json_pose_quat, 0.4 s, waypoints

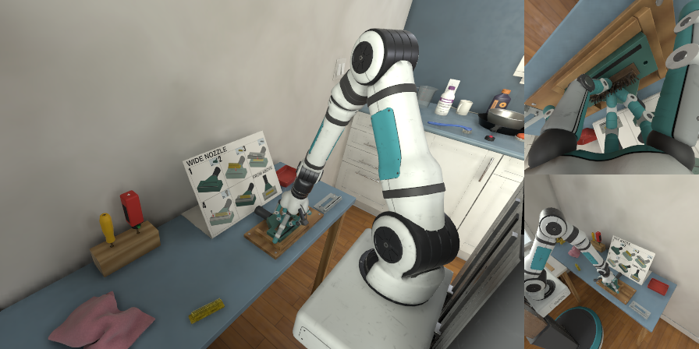R 454 -190 64, 22 0 -97, 97 -1 22, 11, tips 0 -13 146, 109 -35 132, 7 11 146, -8 11 146, -106 -35 135. Base. Camera 49 496 753, 52 -67 -53, -75 -65 8
{"arm": {"position": [0.454, -0.190, 0.064], "rotation": [0.079, 0.705, 0.701, 0.080], "gripper": 0.011, "thumb": [0.000, -0.013, 0.146], "index": [0.109, -0.035, 0.132], "middle": [0.007, 0.011, 0.146], "ring": [-0.008, 0.011, 0.146], "little": [-0.106, -0.035, 0.135]}, "base": [0.000, 0.000, 0.000]}

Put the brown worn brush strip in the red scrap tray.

{"arm": {"position": [0.451, -0.195, 0.114], "rotation": [0.082, 0.713, 0.692, 0.075], "gripper": 0.000, "thumb": [0.000, -0.003, 0.140], "index": [0.100, -0.032, 0.140], "middle": [0.004, 0.004, 0.142], "ring": [-0.004, 0.004, 0.141], "little": [-0.101, -0.033, 0.139]}}
